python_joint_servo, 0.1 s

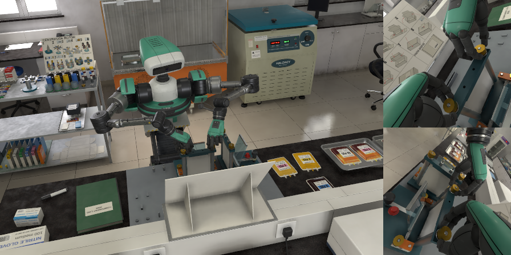R joints 95 32 -77 95 102 -68 -22, 479 27 224, 0 0 -100, 11 99 0, 23, tips 15 27 125, 24 65 126, 6 65 126, -10 40 66, -21 39 59. L joints 114 69 -97 121 85 -60 25, 480 177 224, 0 -1 -100, -86 51 0, 24, tips 15 -26 125, 25 -65 126, 7 -65 126, -10 -41 65, -21 -39 59. Torso joints 240. Base. Camera 1816 -171 1187, -84 15 -52, 21 98 -4
right.servo_j([1.653, 0.554, -1.340, 1.659, 1.784, -1.180, -0.388])
right.gripper.move(0.023)
right.move_thumb(0.015, 0.027, 0.125)
right.move_index(0.024, 0.065, 0.126)
right.move_middle(0.006, 0.065, 0.126)
right.move_ring(-0.010, 0.040, 0.066)
right.move_little(-0.021, 0.039, 0.059)
left.servo_j([1.991, 1.209, -1.700, 2.115, 1.486, -1.038, 0.428])
left.gripper.move(0.024)
left.move_thumb(0.015, -0.026, 0.125)
left.move_index(0.025, -0.065, 0.126)
left.move_middle(0.007, -0.065, 0.126)
left.move_ring(-0.010, -0.041, 0.065)
left.move_little(-0.021, -0.039, 0.059)
torso.move(0.240)
base.move(0.000, 0.000, 0.000)

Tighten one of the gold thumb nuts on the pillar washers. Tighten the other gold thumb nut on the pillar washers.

right.servo_j([1.655, 0.555, -1.340, 1.660, 1.782, -1.180, -0.383])
right.gripper.move(0.006)
right.move_thumb(0.017, 0.048, 0.118)
right.move_index(0.022, 0.055, 0.123)
right.move_middle(0.006, 0.056, 0.122)
right.move_ring(-0.010, 0.040, 0.064)
right.move_little(-0.021, 0.039, 0.056)
left.servo_j([1.942, 1.201, -1.664, 2.006, 1.755, -1.010, -0.070])
left.gripper.move(0.011)
left.move_thumb(0.016, -0.039, 0.121)
left.move_index(0.023, -0.059, 0.124)
left.move_middle(0.006, -0.061, 0.124)
left.move_little(-0.021, -0.039, 0.058)
